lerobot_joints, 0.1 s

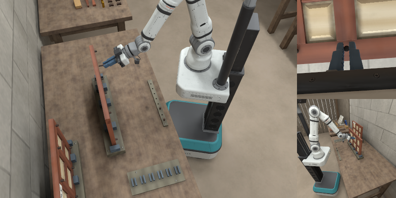R joints -26 12 138 2 -35 -1, 550 234 312, 82 38 -42, -42 91 0, 9. Torso joints 551. Base. Camera 177 1111 1334, 9 -56 -82, -99 -16 0
{"j1.pos": -26.0, "j2.pos": 11.9, "j3.pos": 137.5, "j4.pos": 2.0, "j5.pos": -34.6, "j6.pos": -1.1, "grip.pos": 8, "t1.pos": 551.3, "forward.pos": 0.0, "left.pos": 0.0, "turn_left.pos": 0.0}

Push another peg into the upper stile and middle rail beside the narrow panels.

{"j1.pos": -25.9, "j2.pos": 12.4, "j3.pos": 136.7, "j4.pos": 2.0, "j5.pos": -34.3, "j6.pos": -1.1, "grip.pos": 0, "t1.pos": 551.3, "forward.pos": 0.0, "left.pos": 0.0, "turn_left.pos": 0.0}
